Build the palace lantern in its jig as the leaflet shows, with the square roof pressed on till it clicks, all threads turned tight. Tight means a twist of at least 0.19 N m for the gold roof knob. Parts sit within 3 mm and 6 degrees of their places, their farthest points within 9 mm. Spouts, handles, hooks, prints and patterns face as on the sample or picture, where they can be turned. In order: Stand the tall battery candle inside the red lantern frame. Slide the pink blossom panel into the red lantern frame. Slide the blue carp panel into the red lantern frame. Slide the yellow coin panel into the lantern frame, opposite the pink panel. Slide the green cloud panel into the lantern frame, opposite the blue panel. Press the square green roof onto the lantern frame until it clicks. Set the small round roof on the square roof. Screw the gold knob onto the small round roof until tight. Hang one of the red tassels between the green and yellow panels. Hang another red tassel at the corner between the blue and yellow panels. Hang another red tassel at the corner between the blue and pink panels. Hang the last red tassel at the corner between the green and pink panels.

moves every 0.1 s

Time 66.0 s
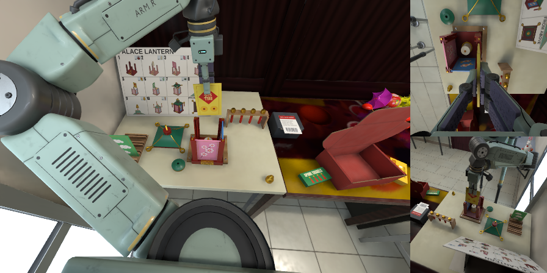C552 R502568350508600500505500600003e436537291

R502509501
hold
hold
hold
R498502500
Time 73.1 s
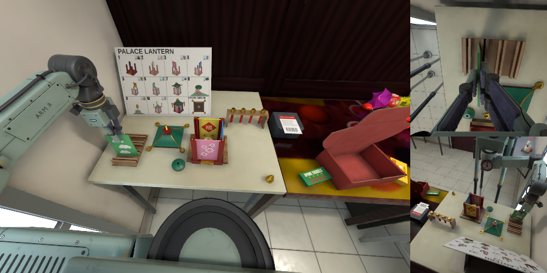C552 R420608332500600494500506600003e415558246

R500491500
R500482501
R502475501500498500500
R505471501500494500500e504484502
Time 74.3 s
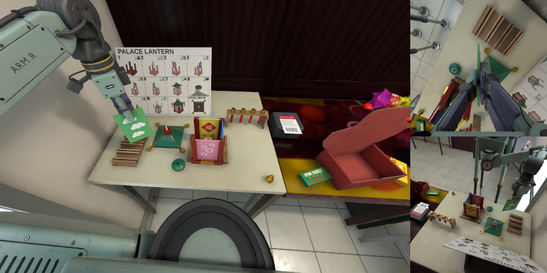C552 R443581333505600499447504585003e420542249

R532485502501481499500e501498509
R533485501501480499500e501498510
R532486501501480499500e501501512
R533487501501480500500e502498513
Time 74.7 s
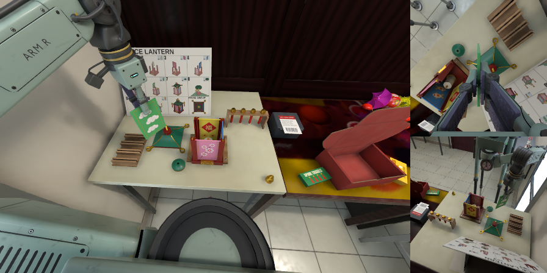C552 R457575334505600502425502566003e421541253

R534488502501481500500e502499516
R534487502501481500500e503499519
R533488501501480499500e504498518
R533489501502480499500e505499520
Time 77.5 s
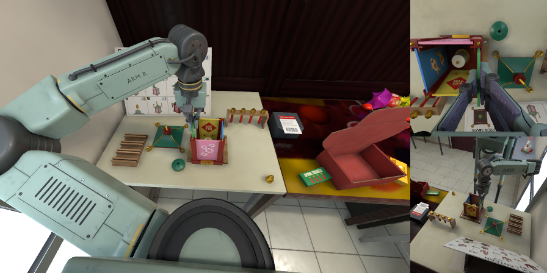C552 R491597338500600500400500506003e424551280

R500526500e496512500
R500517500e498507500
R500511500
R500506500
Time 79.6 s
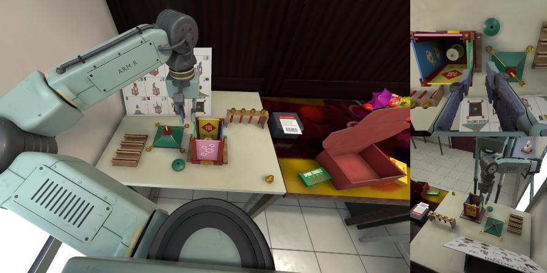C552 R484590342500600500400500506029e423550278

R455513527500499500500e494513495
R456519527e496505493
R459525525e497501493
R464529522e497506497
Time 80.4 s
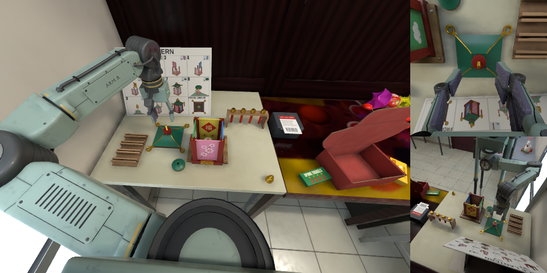C552 R458606357500600500400500505058e420557276

hold
hold
hold
R500506500
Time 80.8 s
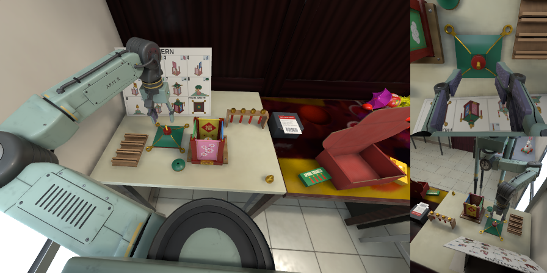C552 R458607357500600500400500505058e420557276

R500513500500499500500
R500521500
R500526500
R500528500
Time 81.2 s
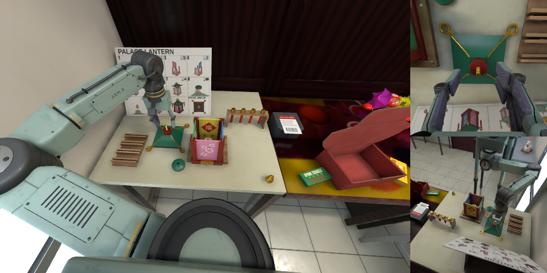C552 R458617357500600500400500504058e419562276

R501526500e498511500
R501521500e499507500
R500514500500500500460
R499508500500500500460
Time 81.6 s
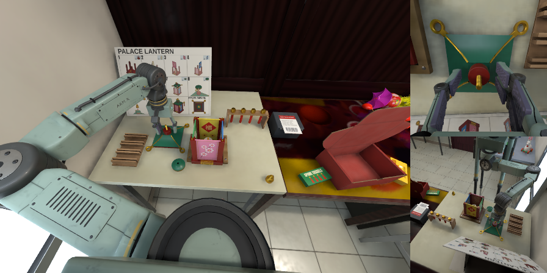C552 R458624357500600500400500504058e419566276

R500503500500500500460
R500501500
hold
R500500500500500500460
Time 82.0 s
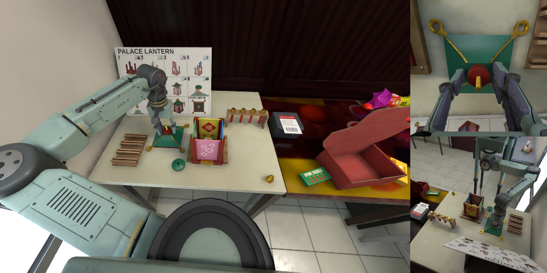C552 R458625357500600500400500504044e419566276

hold
hold
hold
R500491500
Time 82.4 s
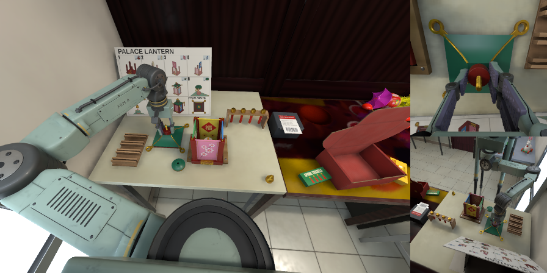C552 R458625357500600500400500504034e419566276

R500480500
R501463500e503481500
R502450499e505474500
R505444498e507472501
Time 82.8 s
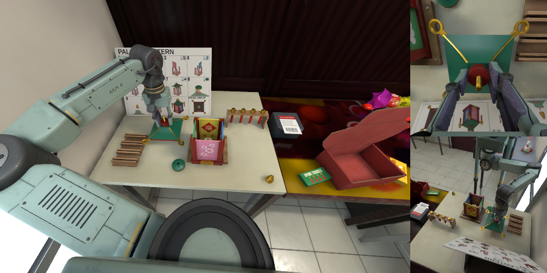C552 R459608357500600500400500504034e420559276

R508443498e509472503
R512444497e510472504
R517445494e511472504
R524449492e513473505
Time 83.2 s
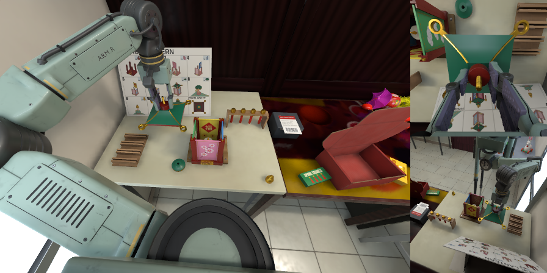C552 R465585355500600500400500504034e424548277

R531456490e514475506
R540467487e514478507
R546478485e513481508
R551488484e514483510
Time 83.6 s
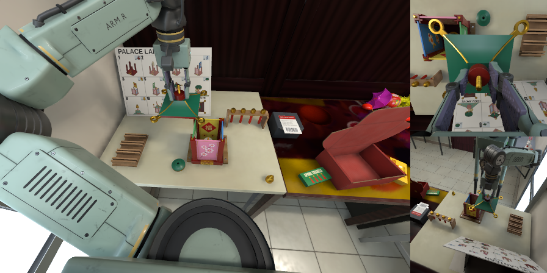C552 R483572349499600500400499504034e430538280

R552497483500501499500e513488512
R549507484e510500518
R543513486e507510523
R527516491
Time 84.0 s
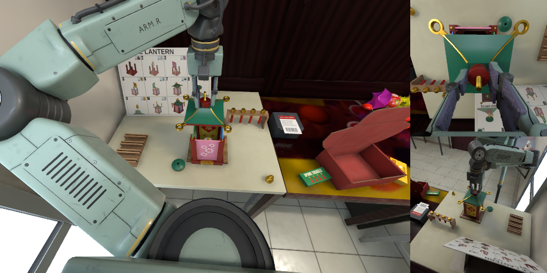C552 R502575343500600500400500505034e434536287

R512515496
R504510499
hold
hold
hold
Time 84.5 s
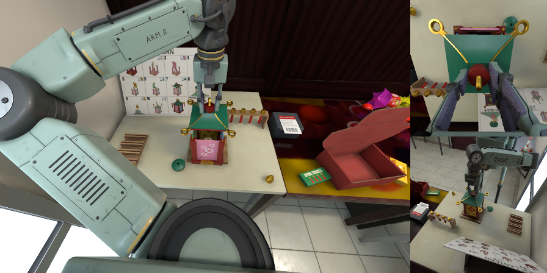C552 R504579343500600500400500505034e434539289

R499501494
R498505489
R498510487499501500500
R499514488
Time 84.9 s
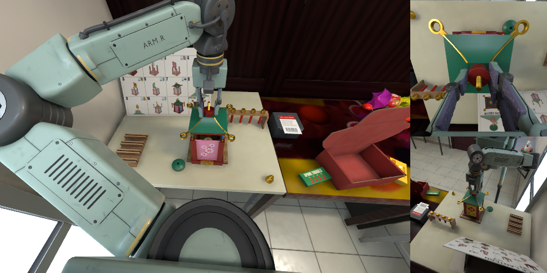C552 R504581339500600500400500505034e432540287

R500514493
R500511497
R500509499
R499507500
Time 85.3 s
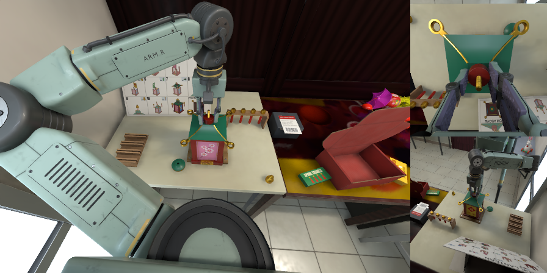C552 R504587337500600499400500506034e431543287

hold
hold
R500503500
R500506500
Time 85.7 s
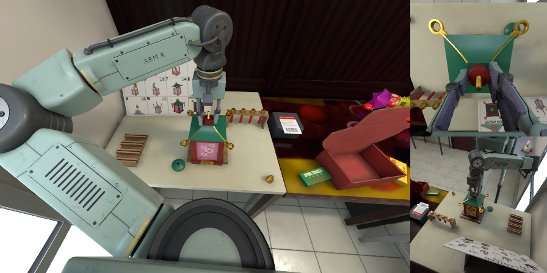C552 R504588337500600500400500506034e430543287

R500508500
R500511500e499502499
R499514500
R499516500
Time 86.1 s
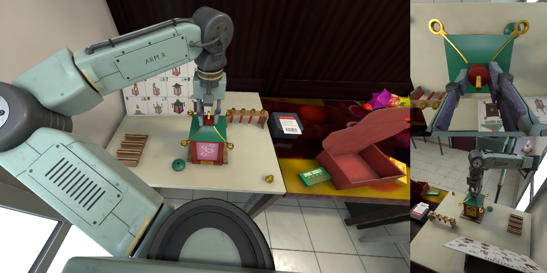C552 R504588338500600500400500506034e431543287

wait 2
R499512501499500500500
R499507500
R499503500
R499500500499500500520
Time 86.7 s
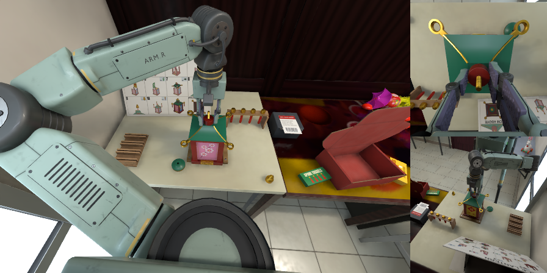C552 R504587337500600500400500505034e431542287

R499499500
hold
R500499500500500500500
hold
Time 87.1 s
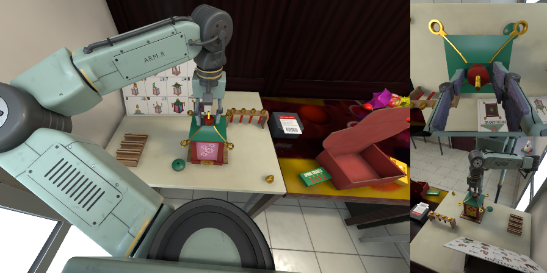C552 R504587337500600499400500505052e431543287

hold
R500499500
R500492500
R500483501
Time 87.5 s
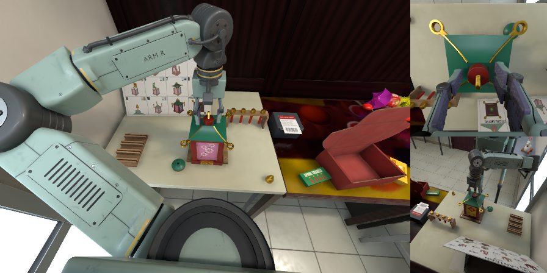C552 R504586337500600500400500505054e431542287

R500474501e506487498
R500471499500501500518
R495477498501504500500
R490485496501508500500
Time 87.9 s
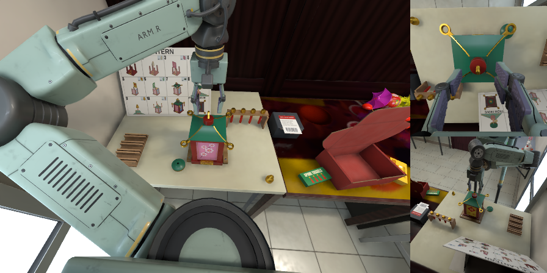C552 R503575337500600500400500508060e432538286

R481490494502513500500
R475492492503517499500
R472496490503519499500e483515479
R471499490502519499500e484507471
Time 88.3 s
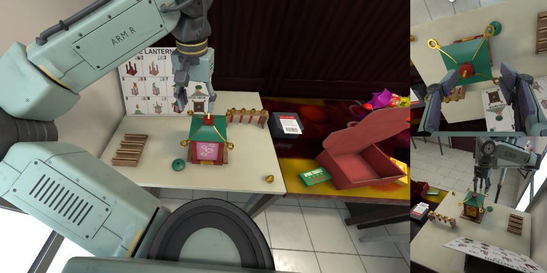C552 R493571333502600504405500531072e426544279

R471502490503519499500e485507468
R472504490503518499500e487506466
R473507491502518499500e489503463
R473509490502519499500e489508465
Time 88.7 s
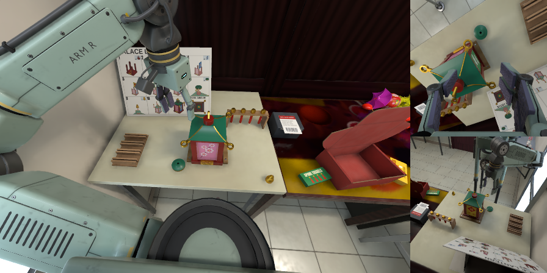C552 R481573329505600507417500556072e420546264

R475512490502519498500e490512468
R476515491502519498500e492509466
R478519491502519498500e494510468
R481522491502519498500e495513473
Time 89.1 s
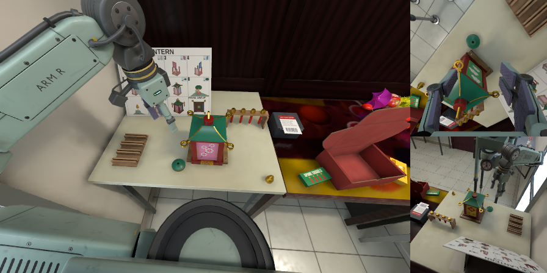C552 R471579325510599509436500577072e417551250

R484525492502519498500e495516476
R488526493502518498500e494523484
R492528494501518497500e494528492
R495530495501519497500
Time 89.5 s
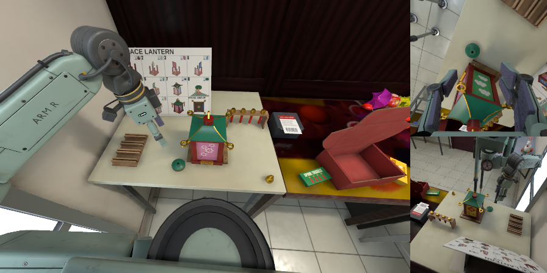C552 R465591322517598507459500591072e415561242

R498530496501519497500
R500530496501519497500
R503530497500518498500e498526503
R505530498500516498500e499524504
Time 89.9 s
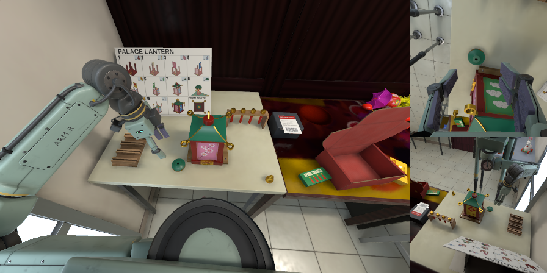C552 R465604320523597503486500599072e413575242

R508533499500511498500
R510535499e500520498
R509529499e501513499
R506518499
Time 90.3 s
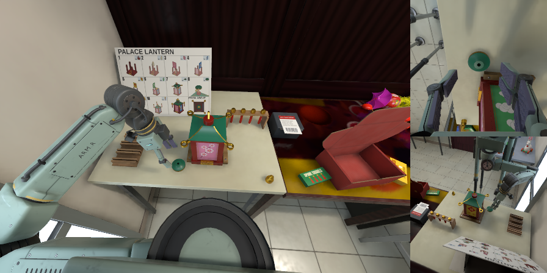C552 R469618320525597500496501600072e413583243

R503508500
R501503500
hold
hold
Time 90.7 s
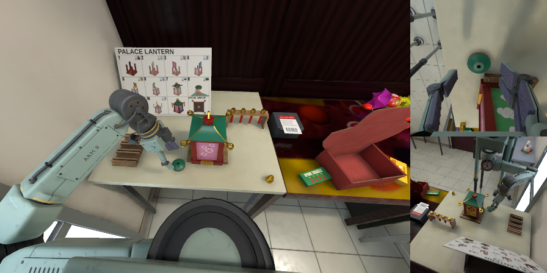C552 R470620320524597501496500600072e413585243

R503507500
R506515501
R508522501500500501500
R509525501501500501500
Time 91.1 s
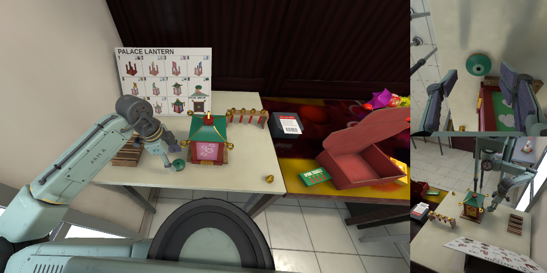C552 R472625320524597501496501600072e413588244

R509522500e501511499
R506515500500500500463e500505499
R503508500
R501503500
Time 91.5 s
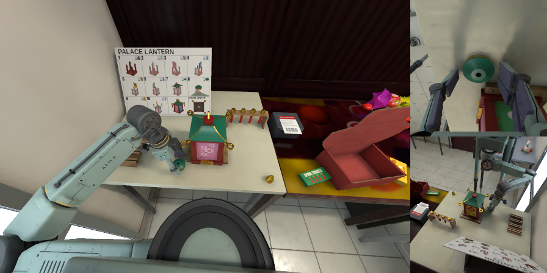C552 R475633320524597501496500600064e414591244

R500501500
hold
hold
R497493500
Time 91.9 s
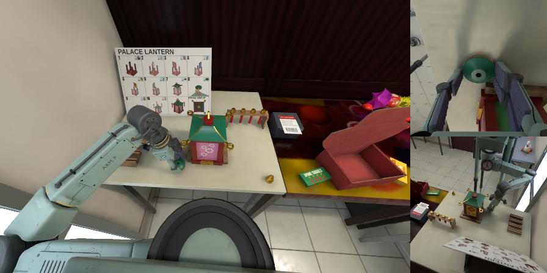C552 R475633320524597501496500600054e414591244

R494484500
R490473500
R487465500
R485461500e498479498
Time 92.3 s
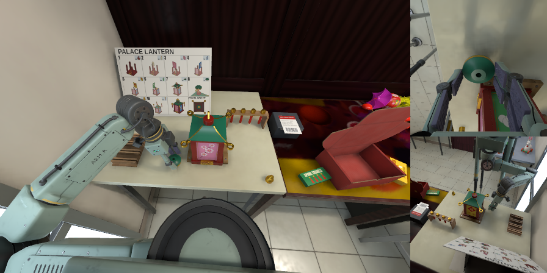C552 R471622320524597501496500600053e413586243

R486464499e499478498
R490469500e499481499
R495474500500498500500
R501469502500493500500
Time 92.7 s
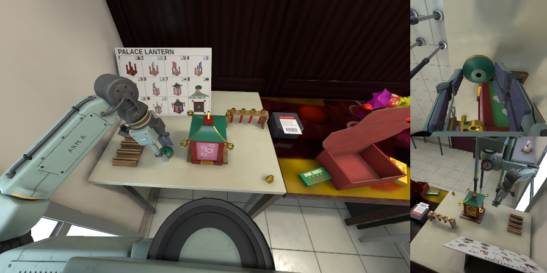C552 R466609320524597501495500600053e413578243

R506460504500488500500e501472506
R513455506500485500500e503462509
R520455509500484500500e505460513
R527456512500484499500e508458518
